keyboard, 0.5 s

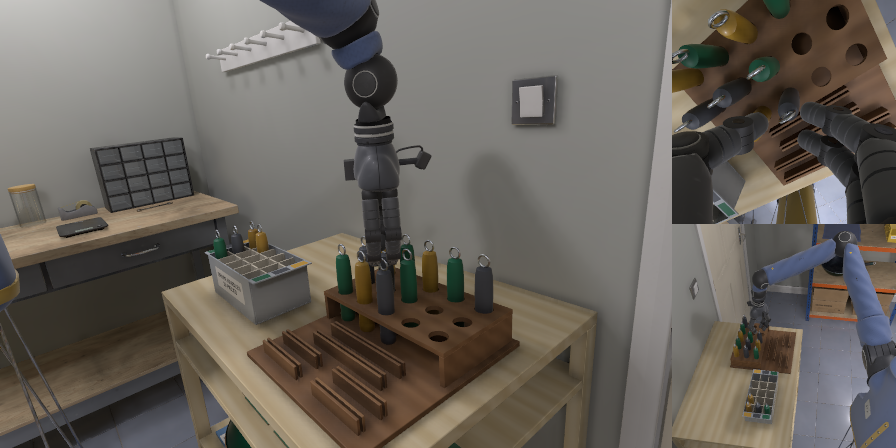R 53 242 658, 0 100 8, -2 8 -100, 30, tips 0 -27 176, 15 25 178, -15 25 178. Base. Camera 432, -3 28 96, 100 10 0

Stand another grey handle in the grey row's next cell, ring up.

> d1 f44 w1 x8 thumb 0 4 0 index 0 -5 0 middle 0 -5 0
